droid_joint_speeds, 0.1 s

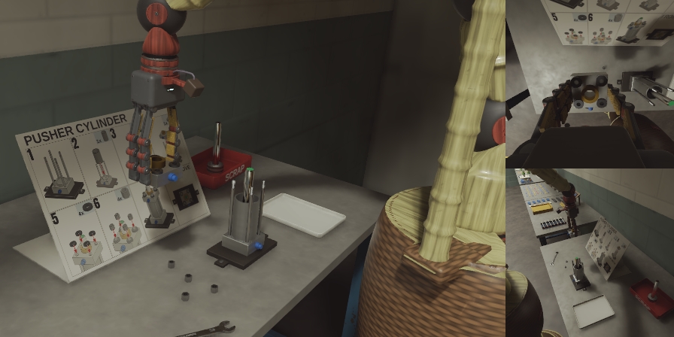R joints -52 17 23 89 0 50 31, 393 472 248, 0 1 -100, 36 -93 -1, 69. Torso joints 265. Base. Camera -470 909 641, 74 -56 -37, -58 -81 9

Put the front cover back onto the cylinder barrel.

[0.26, -0.34, 0.11, 0.38, 0.00, -0.14, -0.26, 0.54, 0.000, 0.000, 0.000, 0.00]
